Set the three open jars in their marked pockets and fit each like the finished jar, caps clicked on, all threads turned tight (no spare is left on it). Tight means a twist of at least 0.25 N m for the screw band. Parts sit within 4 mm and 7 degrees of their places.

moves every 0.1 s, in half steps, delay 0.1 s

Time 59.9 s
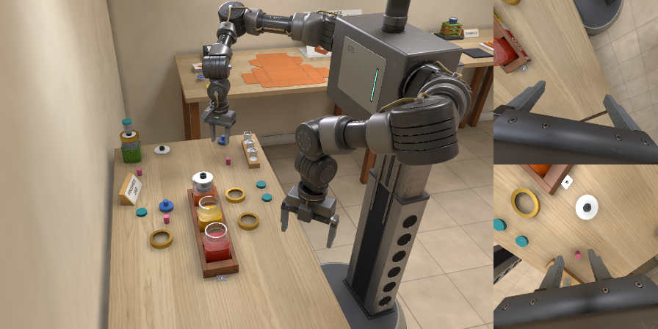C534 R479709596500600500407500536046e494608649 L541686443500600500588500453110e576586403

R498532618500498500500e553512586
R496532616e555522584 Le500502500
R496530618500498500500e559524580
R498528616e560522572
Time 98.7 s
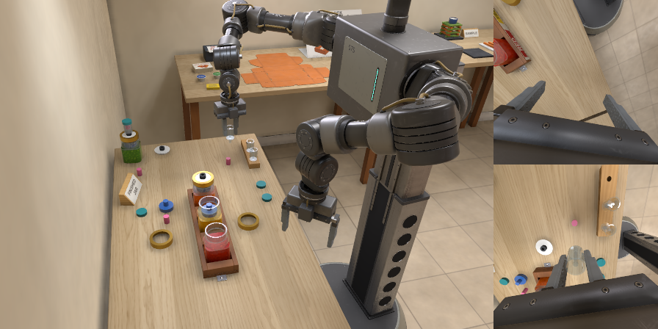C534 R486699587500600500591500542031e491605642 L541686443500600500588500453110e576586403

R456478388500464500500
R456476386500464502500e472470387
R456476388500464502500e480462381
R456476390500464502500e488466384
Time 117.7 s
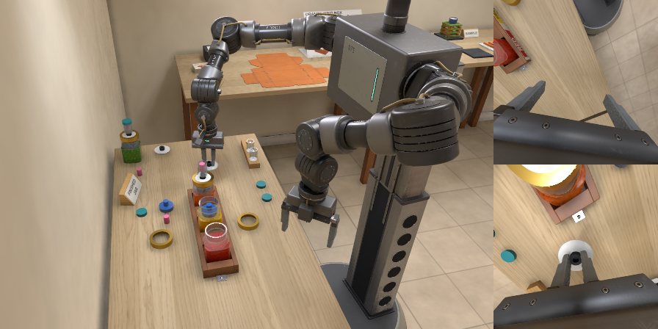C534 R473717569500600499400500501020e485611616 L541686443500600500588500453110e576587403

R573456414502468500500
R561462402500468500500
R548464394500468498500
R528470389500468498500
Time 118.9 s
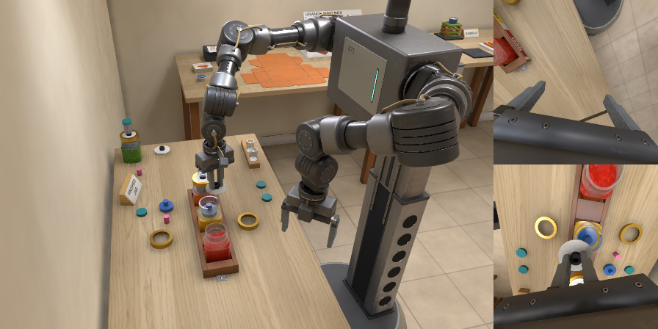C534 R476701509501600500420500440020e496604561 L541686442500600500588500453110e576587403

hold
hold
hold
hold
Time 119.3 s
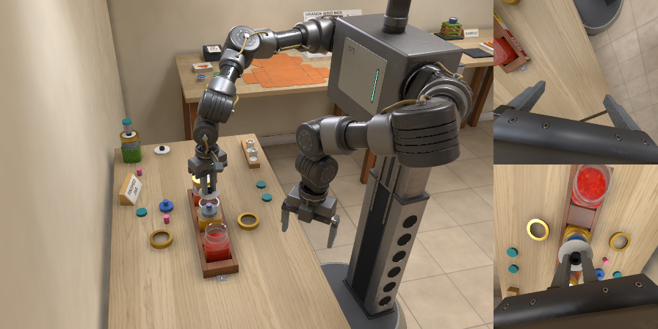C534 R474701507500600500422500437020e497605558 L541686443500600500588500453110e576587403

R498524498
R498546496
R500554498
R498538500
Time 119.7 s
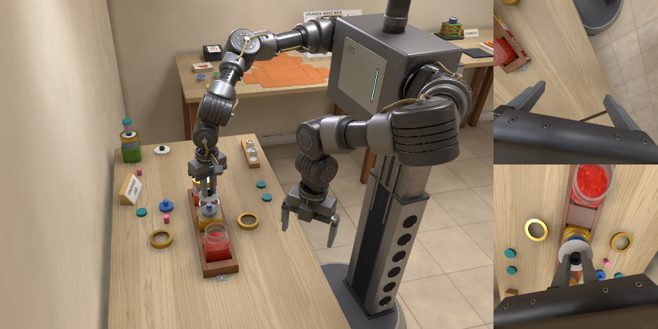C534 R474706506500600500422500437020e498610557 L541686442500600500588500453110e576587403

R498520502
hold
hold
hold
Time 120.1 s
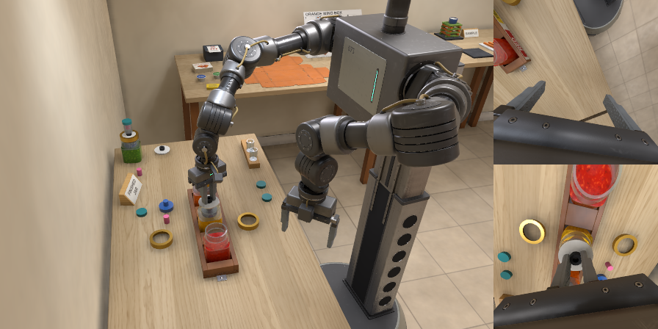C534 R474710506500600500422500437020e499612556 L541686443500600500588500453110e576587403

hold
R500500500500500500514
hold
hold
hold
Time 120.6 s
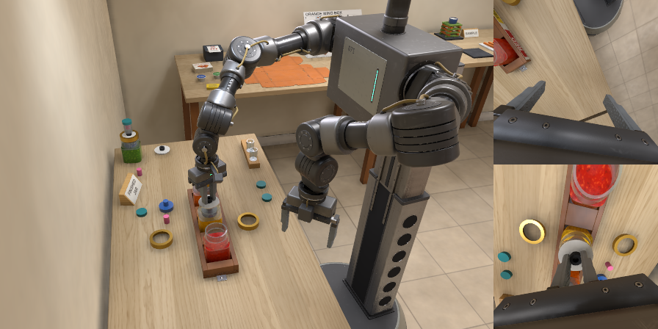C534 R473710506500600500422500437032e499612556 L541686443500600500588500453110e576587403

hold
hold
R502484502500498500500
R506458502
R526442507500490500540
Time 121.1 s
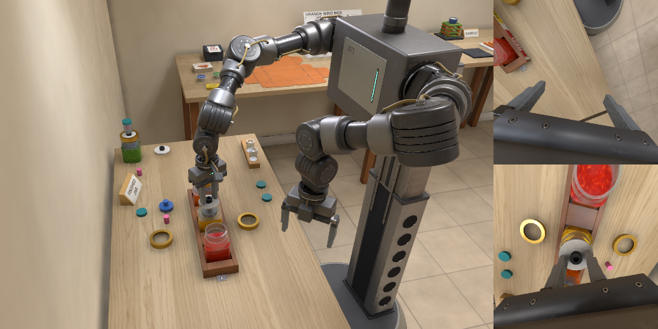C534 R474707506500600500423500437034e498609557 L541686442500600500588500453110e576587403

R561452518500478500540
R589476527500468500540
R601498529500464498540
R593526527500466498540e494494514
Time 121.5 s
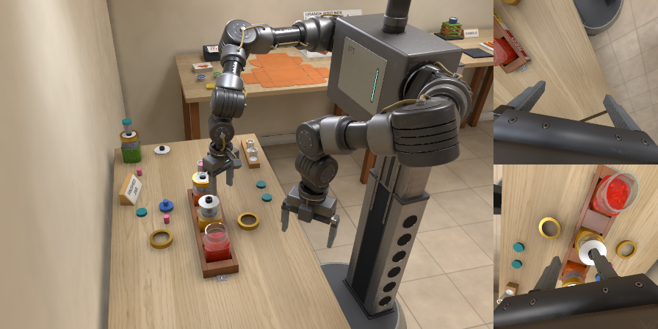C534 R488701511499600500436499423073e494601564 L541686443500600500588500453110e576587403

R577558521500472498528e498522500
R559586516500480500500e500552492
R546598512500484500500
R534592511502488500500
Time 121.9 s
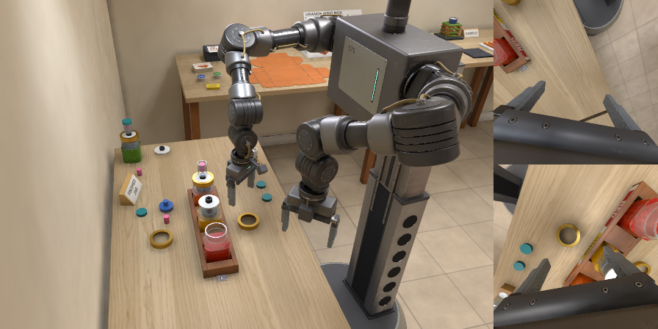C534 R501715514499600500449499414101e494609563 L541686442500600500588500453110e576587403

R526574509500490498500
R516548507500494500500
R508522502
R502506500
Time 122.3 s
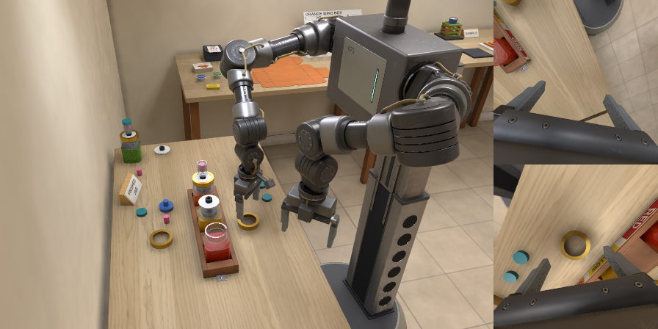C534 R505726515500600500453500412101e496617562 L541686443500600500588500453110e576587403

hold
hold
R500522500500496500500e502526504
R500544500500494500500e506550504
R502560502500494500500e510560500
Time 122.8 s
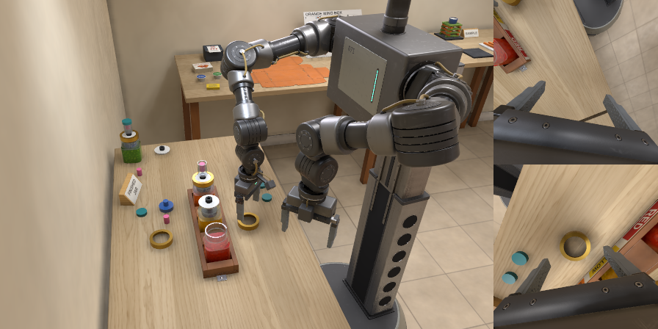C534 R505728515500600500454500411101e496622562 L541686443500600500588500453110e576587403

R500558502500496500500
R502550500
R500534500500500500466
R500516500500504500500
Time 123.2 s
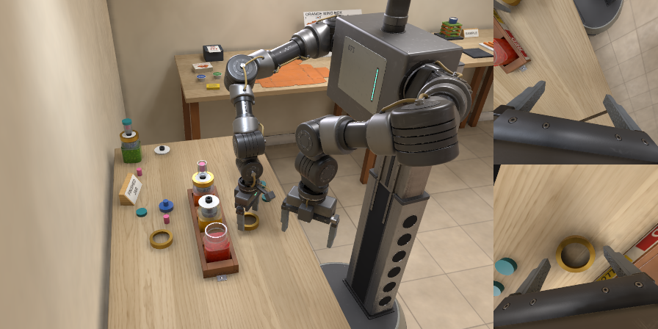C534 R505739515500600500457500410101e499630561 L541686443500600500588500453110e576587403

R500506500498508500500
R500500500
R500500502500504500500
hold
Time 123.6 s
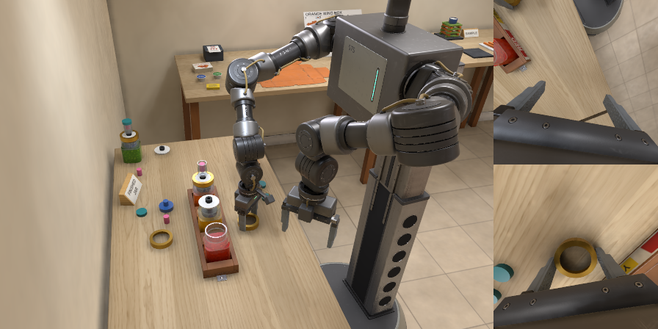C534 R505741515500600500453500412072e499631562 L541686443500600500588500453110e576587403

hold
R500498500500500500492
hold
hold
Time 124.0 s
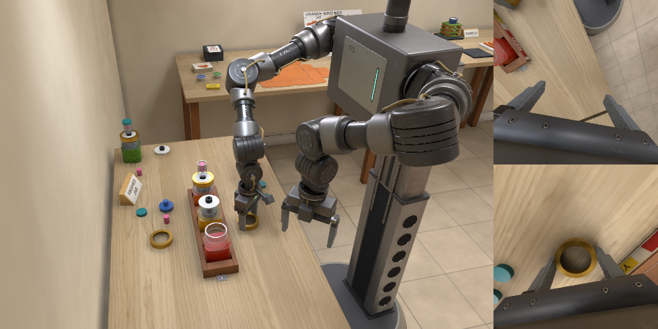C534 R505740515500600500453500412072e499631562 L541686442500600500588500453110e576587403

hold
R500468500
R498432500
R486400496
R478392493500502500500
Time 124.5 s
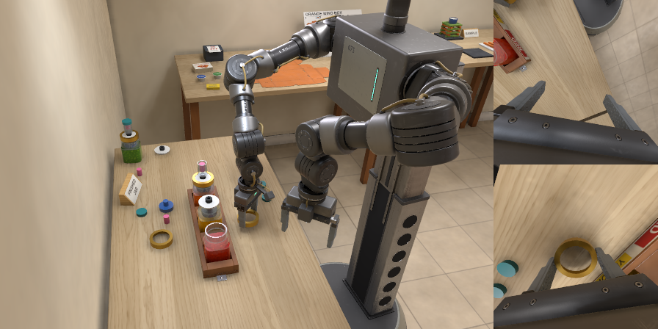C534 R505732515500600500453500412072e496622563 L541686442500600500588500453110e576587403

R466388491500504500500
R460390491500506500500
R448396486500506500500
R437408482500506500500
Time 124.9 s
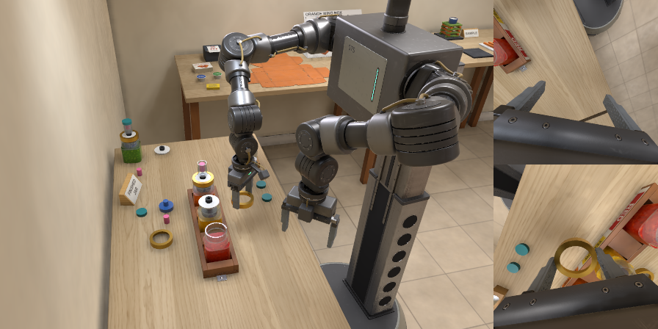C534 R498710513500600499450499413072e493606566 L541686443500600500588500453110e576587403

R417438477502510500500
R401466471500512500500
R407488475500510500500
R425494477500508500500
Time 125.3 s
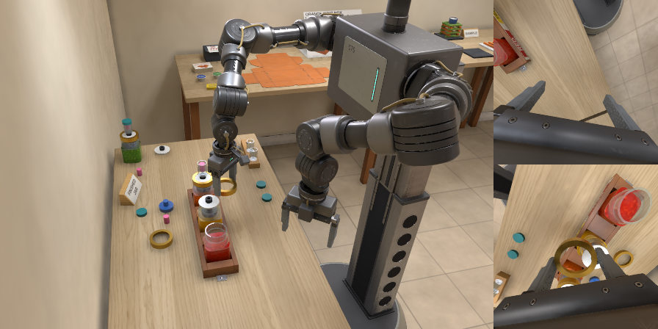C534 R481699509500600500445500417072e496602561 L541686443500600500588500453110e576587403

R458498489
R484498495
hold
hold
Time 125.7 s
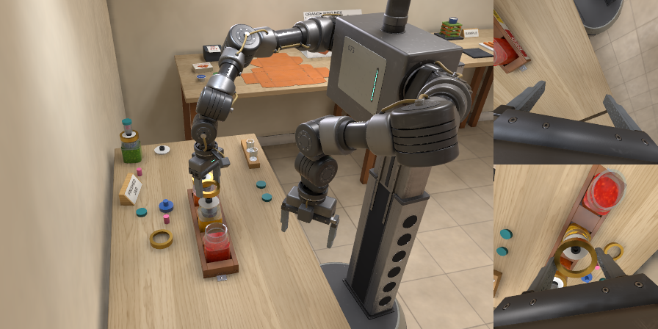C534 R474699506500600500442500418072e498603558 L541686442500600500588500453110e576587403

hold
R500522500
R500544500
R500552502
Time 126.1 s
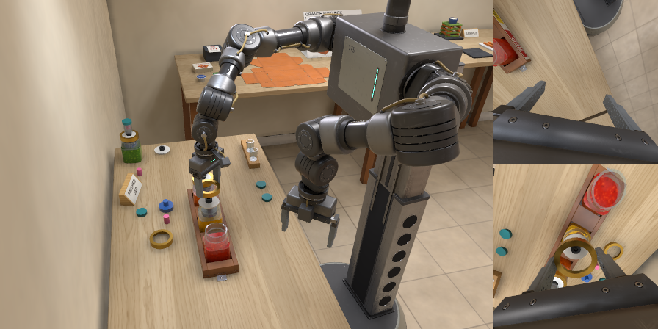C534 R474701506500600500442500418072e498606557 L541686443500600500588500453110e576587403

R498542500
R500530500
R502520500500508500500
R500508500500544502500
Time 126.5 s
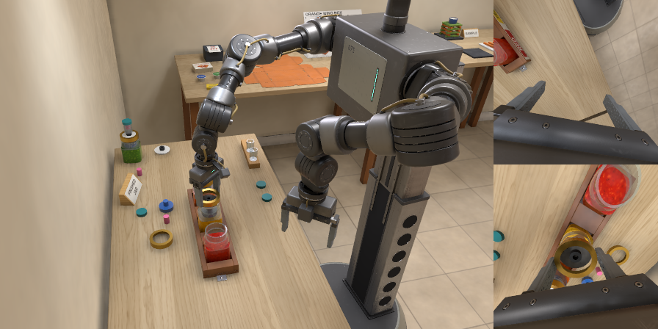C534 R474709506500600500442500418072e499611556 L541686443500600500588500453110e576587403

R500504500500584500500
R500502502500608500500
R500502502500612500500
R500502500500614500500
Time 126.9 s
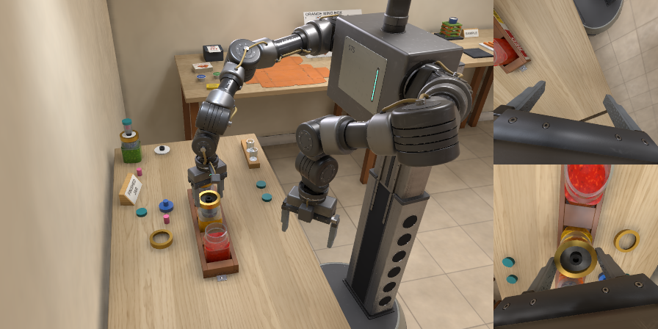C534 R473710506500600500408500461072e498616557 L541686442500600500588500453110e576587403

R500502500500614500500
R500502500500612500500e502516502
R500502502500612500500e498506500
R500502502500614500500
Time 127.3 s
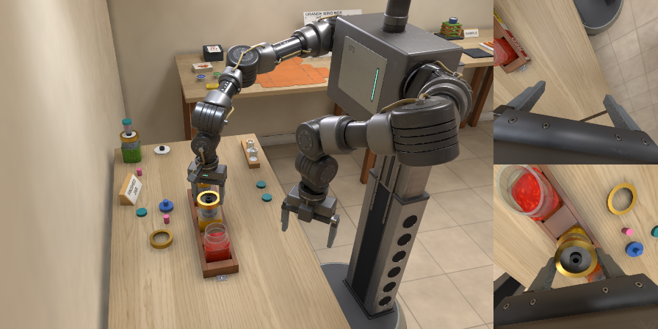C534 R473710506500600500407500537072e499619558 L541686443500600500588500453110e576587403

R500504502500614500500e500504502
R500504502500612500500e500500500
R500504502500612500500e500496496
R500502500500614500500
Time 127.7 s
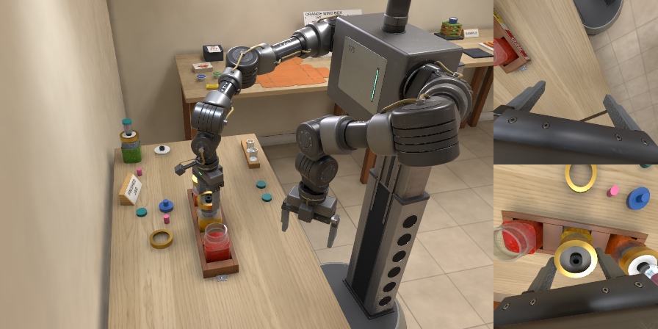C534 R474711506500600500459500591072e498620558 L541686442500600500588500453110e576587403

R500502502500614498500e500502496
R498500502500614498500
R498502502500614498500e500498498
R498502502500616500500
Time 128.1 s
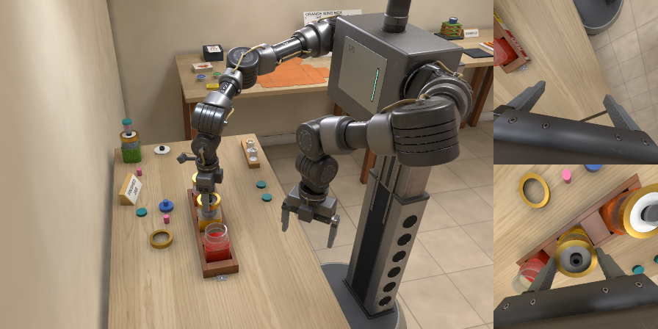C534 R474711506500600500535500594072e499621557 L541686442500600500588500453110e576587403

R500502502500614500500e498500500
R498502502500614500500e500498500
R498504502500614500500e500498500
R500504502500614500500e498502498
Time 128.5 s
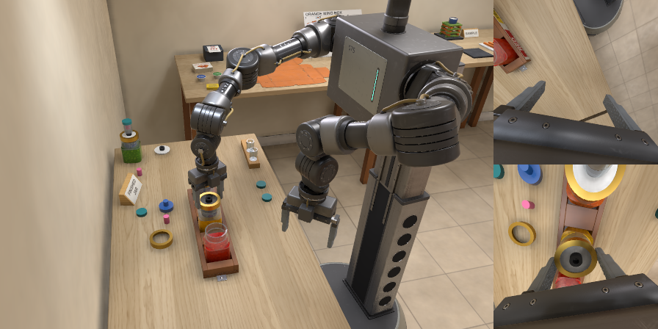C534 R474711506500600500590500543072e499620557 L541686442500600500588500453110e576587403

R500504502500614500500e498502500
R498504502500614500500e500500502
R498504504500614500500
R500502504500614500500e498504504
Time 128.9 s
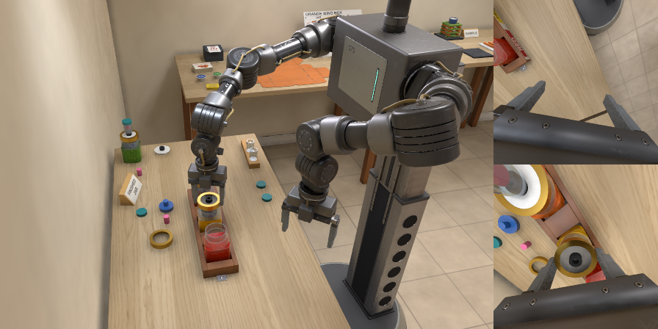C534 R474711506500600500595500467072e499621557 L541686442500600500588500453110e576587403

R500502504500614500500e498502504
R500502504500614500500
R500504502502608500500e504512496
R500502502502572500500
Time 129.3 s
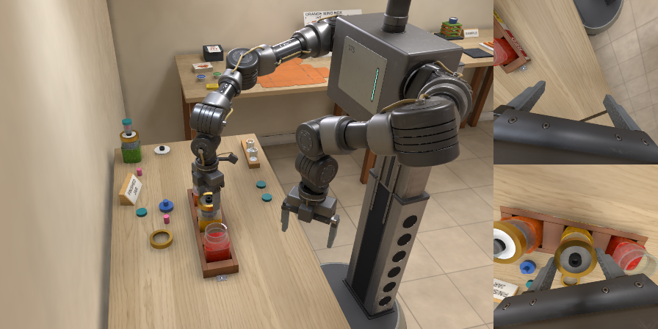C534 R474711506500600499545499411072e499622558 L541686442500600500588500453110e576587403

R500502504500530500500
R500502504500506500500
hold
hold
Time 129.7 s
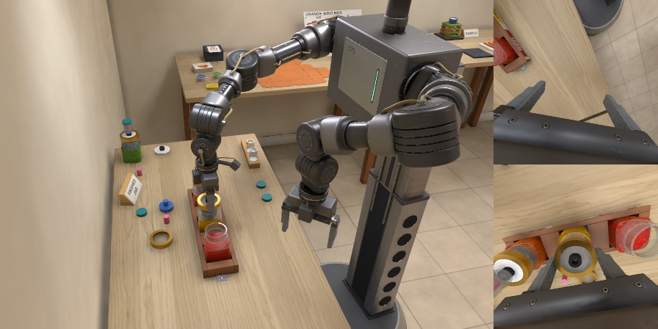C534 R474712506500600500524500403072e499622558 L541686442500600500588500453110e576587403

hold
R500502504500500500511
hold
hold
hold
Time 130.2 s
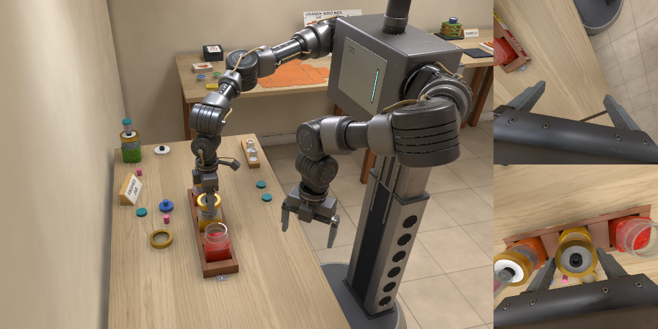C534 R473712507500600500523500403083e499623558 L541686442500600500588500453110e576587403

R502500498500474500500
R502500498500432500500
R500500498500396500500
R500500500500382502500
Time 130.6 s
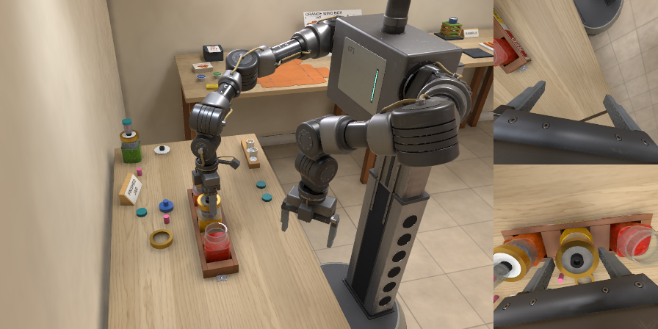C534 R474712506500600500550500413083e499621558 L541686443500600500588500453110e576587403

R500498500500380502500e500468496
R500498502500380500500
R500498500500380500500
R500502500500380500500
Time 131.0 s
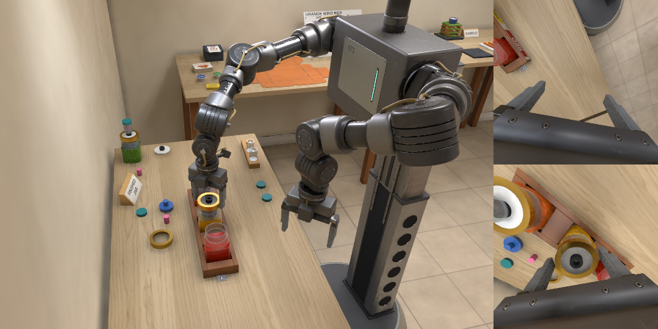C534 R473712507500600500597500477083e499616556 L541686443500600500588500453110e576587403

R500500500500380502500e500484496
R500500500500382502500e500492498
R500498500500380500500e502500500
R500498500500380500500
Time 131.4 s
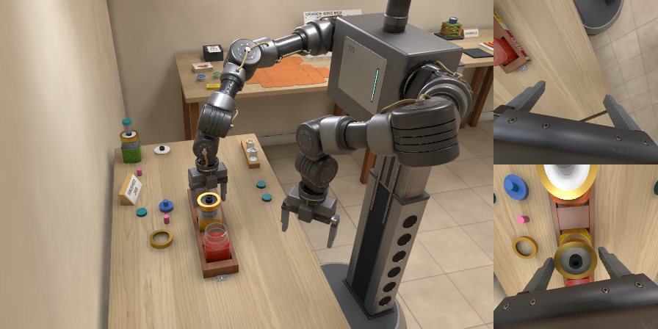C534 R473712506500600500584500555083e499614556 L541686442500600500588500453110e576587403

R500500500500380500500e502500500
R500500500500380502500e498504500
R502502502500380500500e498508502
R500500502500380500500e500500500
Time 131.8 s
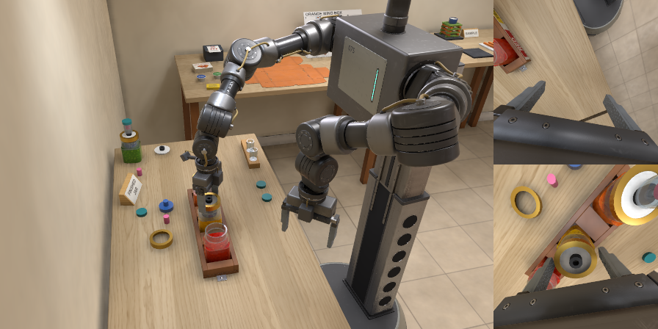C534 R474712506500600500518500598083e499614556 L541686442500600500588500453110e576587403

R498498502500378500500e500500500
R500498500498380502500
R500500500498380500500e498498502
R500500500500380500500e502502500
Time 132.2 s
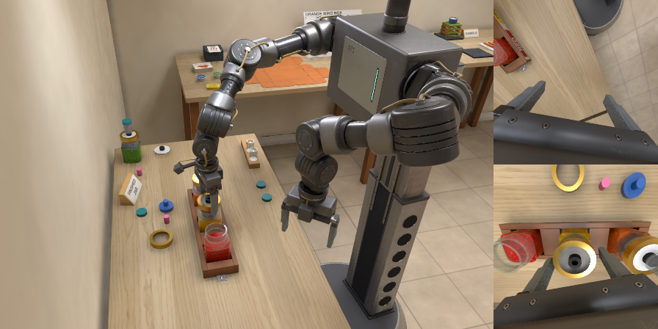C534 R473712506500600500440500580083e499613556 L541686443500600500588500453110e576587403

R500500500500380500500e500506498
R500500500500380502500e500498500
R500500500500380502500e500500502
R500500500500378500500e502500498
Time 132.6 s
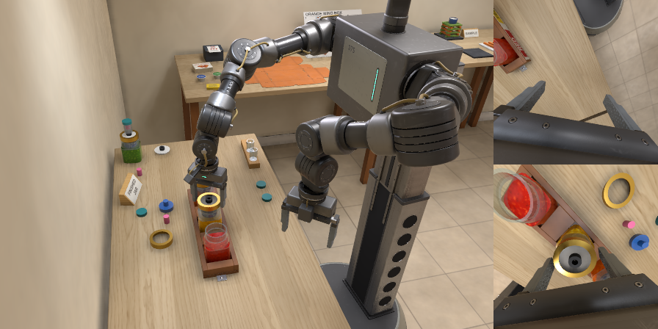C534 R473712506500600500401500511083e499613556 L541686443500600500588500453110e576587403

R500500502500380500500e498504500
R500500500500382500500
R500500500500380500500
R500498500500380500500e504480492
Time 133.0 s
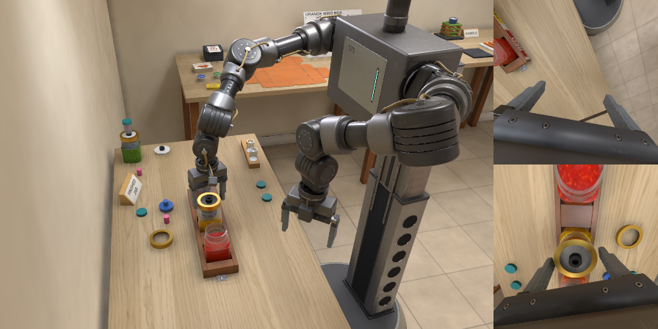C534 R473712506500600500424500436083e500612555 L541686443500600500588500453110e576587403

R502498500500404500500
R502500500500448500500
hold
hold
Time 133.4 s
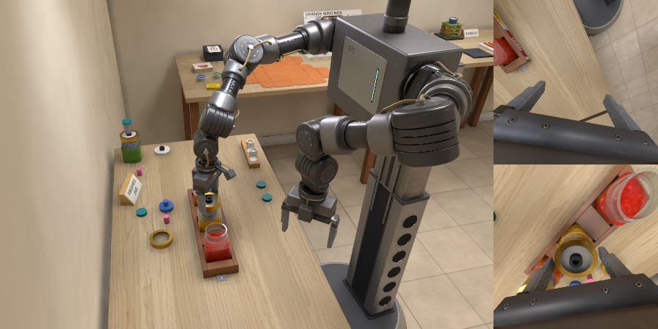C534 R474712506500600500468500405083e500610554 L541686443500600500588500453110e576587403

R500500500500500500484
hold
hold
hold
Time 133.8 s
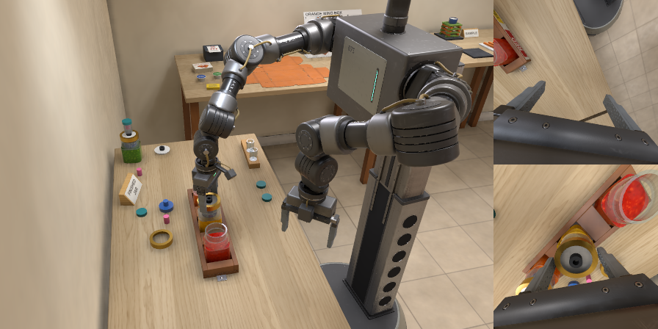C534 R473712506500600500468500405072e500610554 L541686443500600500588500453110e576587403

R500498502500500500491
hold
R500498502498524500500
R500500502498568500500
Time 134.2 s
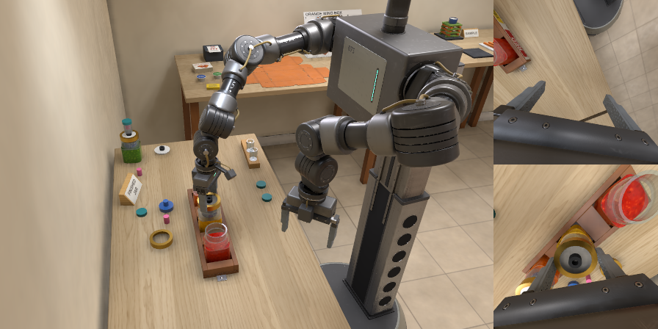C534 R473712506500600500464500407072e500610554 L541686442500600500588500453110e576587403

R500500502500604500500
R500500500500618500500
R500500502500618500500
R500500502500618500500
